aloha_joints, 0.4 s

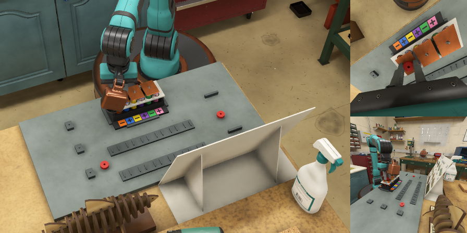R joints 27 2 96 0 81 -18, 613 -283 108, 0 0 -100, 16 99 0, 25. Base. Camera 1774 -478 1411, -61 20 -77, 26 96 5
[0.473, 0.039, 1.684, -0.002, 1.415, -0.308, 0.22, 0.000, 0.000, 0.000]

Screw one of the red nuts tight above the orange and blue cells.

[0.473, 0.037, 1.687, 0.000, 1.410, 0.738, 0.00, 0.000, 0.000, 0.000]
